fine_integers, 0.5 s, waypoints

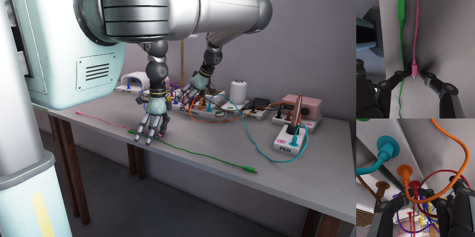R 629 -35 840, 2 40 -91, -94 31 12, 4, tips 0 -11 143, 23 78 145, 0 10 146, -23 78 145. L 351 -50 798, -1 -1 -100, 100 2 -1, 16, tips 0 18 145, 23 -102 129, 0 -16 146, -23 -99 133. Base. Camera -255 -529 1180, 77 50 -39, 54 -84 -1
62874,-3483,84036,-16376,23313,4776,371,0,-1140,14283,2303,7776,14510,0,1001,14619,-2303,7750,14496,35147,-5001,79789,-21951,-22420,183,1626,0,1795,14475,2303,-10228,12933,0,-1601,14626,-2303,-9867,13263,0,0,0

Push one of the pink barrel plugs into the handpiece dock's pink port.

62928,-3528,84114,-16388,23436,4728,0,0,2605,11517,2303,7874,14444,0,-4336,9444,-2303,7758,14488,35127,-5037,79553,-21850,-22475,246,696,0,1277,14453,2303,-10304,12854,0,-1101,14634,-2303,-10265,12877,-23,21,-2
